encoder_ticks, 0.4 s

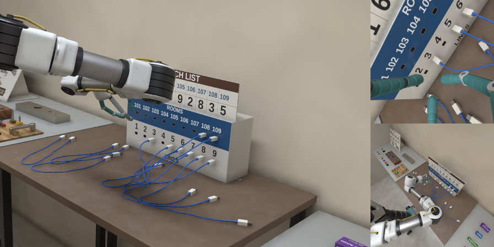R joints 75 28 -102 122 22 -88 -81, 606 20 183, 73 4 -68, -68 -4 -73, 31, tips 0 -22 199, 19 11 199, -19 11 199. Torso joints 453. Base. Camera -512 -1253 646, 72 64 -28, 68 -73 7
2906,2361,891,3440,2293,1047,1125,31,0,-22,199,19,11,199,-19,11,199,453,0,0,2048

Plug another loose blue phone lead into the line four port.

2832,2211,864,3281,2265,998,1219,31,0,-22,199,19,11,199,-19,11,199,453,0,0,2048
